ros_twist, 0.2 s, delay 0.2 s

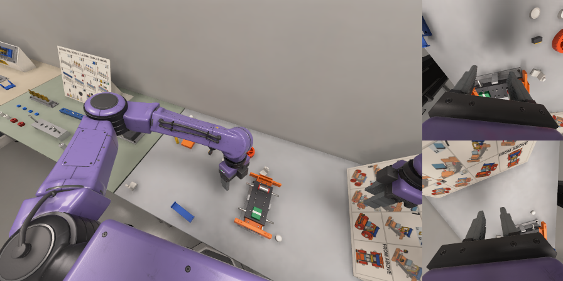R 411 -370 1063, 0 0 -100, -96 29 0, 34. L 386 21 968, -6 -9 -99, 84 -55 0, 67. Base. Camera 123 24 1524, 59 18 -79, 30 -95 0

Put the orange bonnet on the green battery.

right_twist: {linear: {x: 0.000, y: 0.000, z: 0.000}, angular: {x: 0.00, y: 0.00, z: 0.00}}
right_gripper: {position: 0.034}
left_twist: {linear: {x: 0.166, y: 0.245, z: -0.018}, angular: {x: -0.13, y: 0.20, z: -1.03}}
left_gripper: {position: 0.067}
cmd_vel: {linear: {x: 0.000, y: 0.000}, angular: {z: 0.00}}
